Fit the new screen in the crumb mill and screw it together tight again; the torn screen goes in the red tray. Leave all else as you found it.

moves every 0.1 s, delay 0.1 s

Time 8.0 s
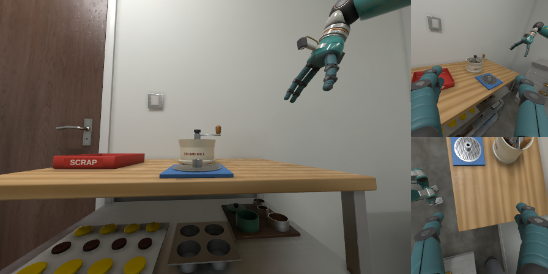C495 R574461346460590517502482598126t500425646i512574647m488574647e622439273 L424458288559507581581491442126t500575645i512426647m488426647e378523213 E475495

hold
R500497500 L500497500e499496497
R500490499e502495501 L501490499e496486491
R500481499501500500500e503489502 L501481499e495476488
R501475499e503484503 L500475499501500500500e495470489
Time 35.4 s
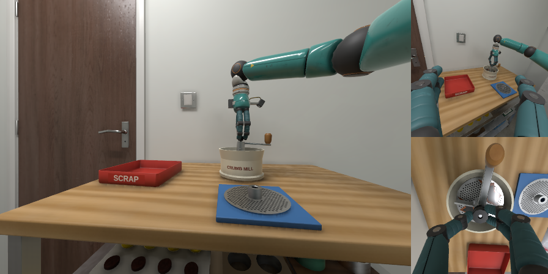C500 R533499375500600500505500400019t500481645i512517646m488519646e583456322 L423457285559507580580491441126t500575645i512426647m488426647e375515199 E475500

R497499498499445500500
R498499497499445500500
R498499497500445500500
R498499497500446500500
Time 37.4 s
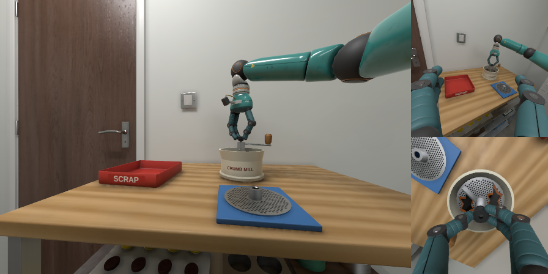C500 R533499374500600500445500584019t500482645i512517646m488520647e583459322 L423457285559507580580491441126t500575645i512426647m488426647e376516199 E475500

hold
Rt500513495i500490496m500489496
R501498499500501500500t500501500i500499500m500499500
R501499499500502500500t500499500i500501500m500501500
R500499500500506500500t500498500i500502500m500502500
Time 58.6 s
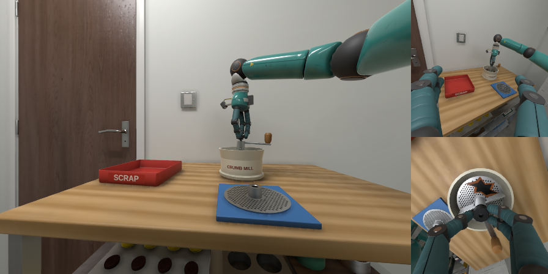C500 R532498374500600500561500579023t500481646i512521647m488521647e582458322 L423456285559507580580491441126t500575645i512426647m488426647e375515199 E475500

Rt500524488i500479492m500478491
Rm500479492
hold
hold
R500498499
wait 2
R500496499
R500495499
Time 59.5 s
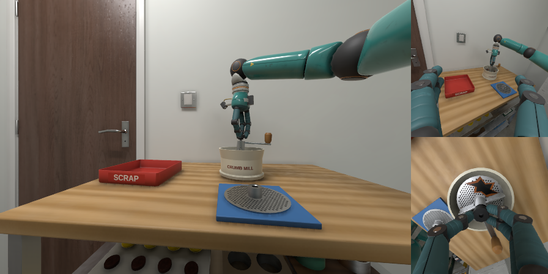C500 R533498374501600500561500579019t500483645i512520646m488519646e582458322 L423456285559507580580491441126t500575645i512426647m488426647e375515199 E475500

R500495499
R500494499
hold
R500494499
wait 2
R500494499500492501500e501495498
R500494499500484501500
R500494499501480500500
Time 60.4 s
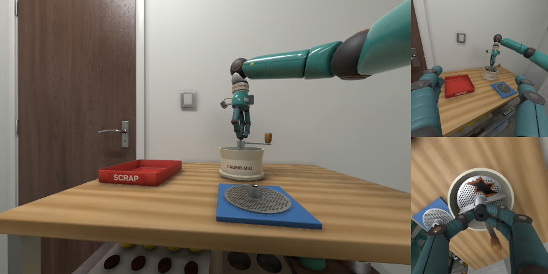C500 R533497373500600499558500582020t500483645i512520646m488519647e583457322 L423456285559507580580491441126t500575645i512426647m488426647e375515199 E475500

R500495499501479500500
R500495499500477500500
R500495499500477500500
R500495499500485500500
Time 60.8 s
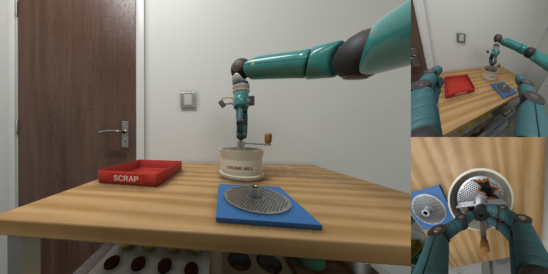C500 R533498373500600500529500596020t500483645i512520647m488519647e583458322 L423457285559507580580491441126t500575645i512426647m488426647e375515199 E475500

hold
R499495499500499500500
hold
hold
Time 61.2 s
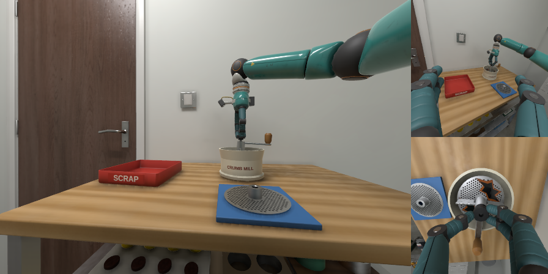C500 R533498373500600499516501599020t500483645i512520647m488519647e583458322 L423457285559507580580491441126t500575645i512426647m488426647e375515199 E475500

R499494499
hold
R499493499
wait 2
Rt500518492i500484494m500484494
R499495499t500506498i500494498m500494498
R499495499501502500500t500499500i500501500m500501500
R500497499501506500500t500498500i500502500m500502500
R500500499500517500500t500497500i500504500m500503500
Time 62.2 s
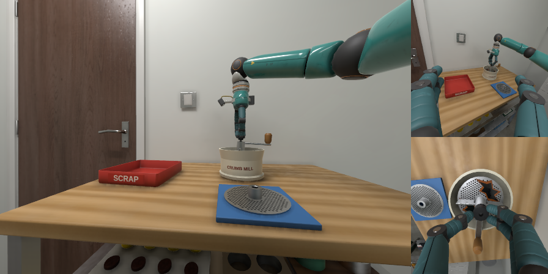C500 R533496374499600501518500598022t500481645i512521647m488521647e583458322 L423457285559507580580491441126t500575645i512426647m488426647e375515199 E475500

R500504499499528500500t500496500i500505500m500503500
R500504500499530499500t500495500m500503499
R500503500500525499500t500496500
R500502500500515500500t500497500
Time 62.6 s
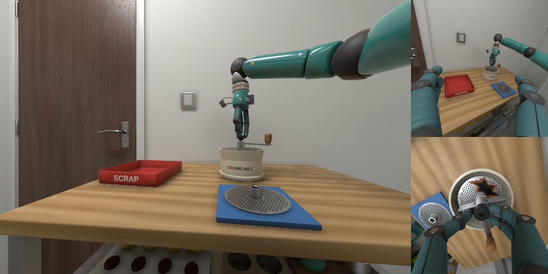C500 R532497374500600500553500585031t500477645i512525647m488524647e582458322 L423457285559507580580491441126t500575645i512426647m488426647e376515199 E475500

R501502500500507500500
Rt500499500
Ri500499500
hold
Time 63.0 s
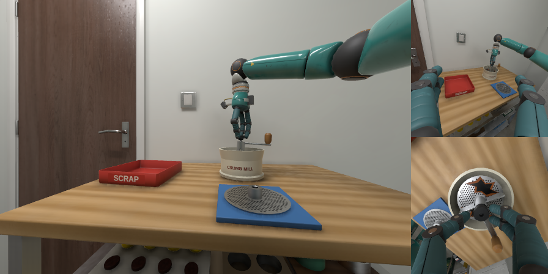C500 R533498374500600500561500579034t500474645i512525647m488525646e583458322 L423457285559507580580491441126t500575645i512426647m488426647e376515199 E475500

hold
hold
R500500500
hold
R500501500
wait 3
R500499500t500508500i500491500m500492500
Rt500502500i500498500m500498500
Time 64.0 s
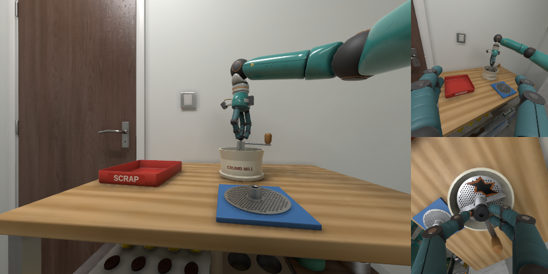C500 R533498374500600500561500579033t500475645i512524647m488525646e583458322 L423457285559507580580491441126t500575645i512426647m488426647e376515199 E475500

Rt500510497i500492498m500492498
R499500500t500516493i500486494m500487495
Rt500522489i500481492m500482493
Rt500514494i500486495m500488496
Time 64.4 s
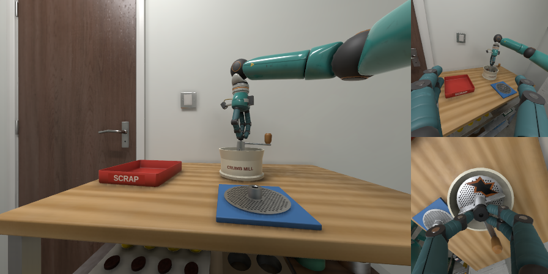C500 R533498374500600500561500579021t500482643i512520646m488519645e583458322 L423457285559507580580491441126t500575645i512426647m488426647e375515199 E475500

Rt500514495i500486496
hold
Rt500516494i500484495m500486496
Rt500519492i500482494m500484495
Rt500521490i500480492m500482493
hold
hold
R499498500
R499497500
R499496500
R499495500
hold
R499495500
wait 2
R499495500500492501500
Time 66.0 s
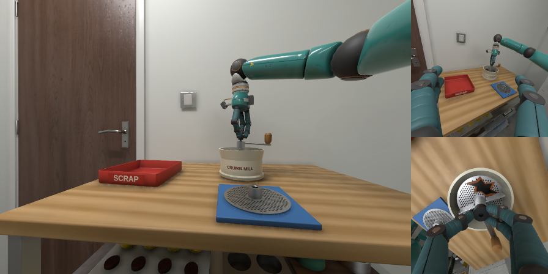C500 R533498374500600500561500579020t500482644i512520646m488518646e582458322 L423457285559507580580491441126t500575645i512426647m488426647e375515199 E475500

R500495500500483501500
R500495500501480500500
R499495499501479500500
R499495499500477500500
